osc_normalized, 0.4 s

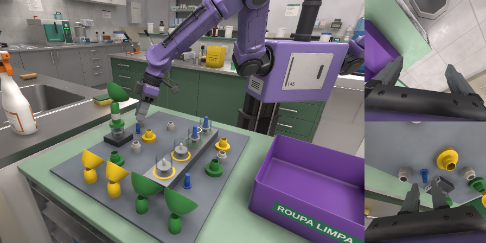R 154 -678 78, 4 -36 -93, 99 12 0, 28. L 423 18 282, 0 0 -100, 0 100 0, 94. Base. Camera 810 -666 371, -88 19 -44, 20 98 4

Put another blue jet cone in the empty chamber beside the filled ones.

[0.005, -0.041, -0.099, 0.000, 0.000, 0.000, 0.41, 0.000, 0.000, 0.000, 0.000, 0.000, 0.000, -1.00, 0.000, 0.000, 0.000]
